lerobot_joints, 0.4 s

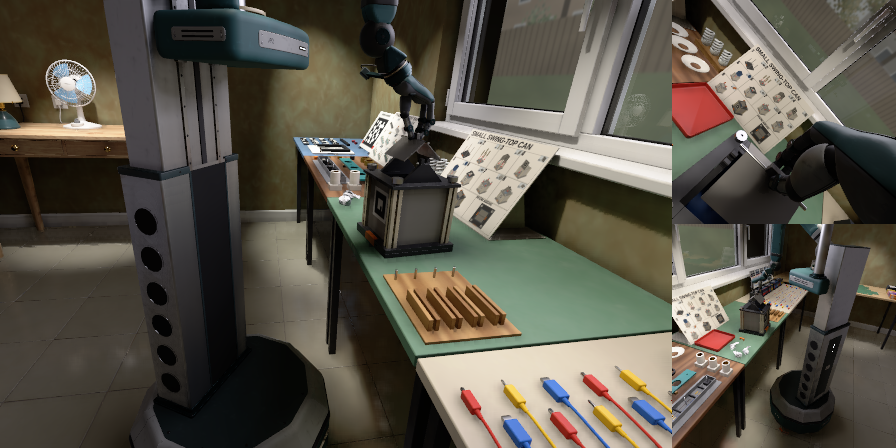R joints -34 40 138 -39 -6, 401 243 994, 9 -2 -100, 78 62 6, 3, tips 15 36 124, 24 54 125, 6 54 125. Torso joints 829. Base. Camera 524 -667 1095, -31 88 -36, 94 35 5
{"j1.pos": -33.9, "j2.pos": 40.0, "j3.pos": 138.4, "j4.pos": -38.9, "j5.pos": -6.0, "grip.pos": 3, "thumb_x.pos": 15.3, "thumb_y.pos": 36.2, "thumb_z.pos": 124.4, "index_x.pos": 23.5, "index_y.pos": 54.1, "index_z.pos": 125.4, "middle_x.pos": 6.5, "middle_y.pos": 54.1, "middle_z.pos": 125.3, "t1.pos": 829.3, "forward.pos": 0.0, "left.pos": 0.0, "turn_left.pos": 0.0}

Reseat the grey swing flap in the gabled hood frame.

{"j1.pos": -34.0, "j2.pos": 43.6, "j3.pos": 137.1, "j4.pos": -41.1, "j5.pos": -5.9, "grip.pos": 0, "thumb_x.pos": 17.3, "thumb_y.pos": 52.7, "thumb_z.pos": 118.6, "index_x.pos": 21.8, "index_y.pos": 46.1, "index_z.pos": 122.3, "middle_x.pos": 5.7, "middle_y.pos": 46.1, "middle_z.pos": 121.4, "t1.pos": 829.4, "forward.pos": 0.3, "left.pos": 0.0, "turn_left.pos": 0.0}
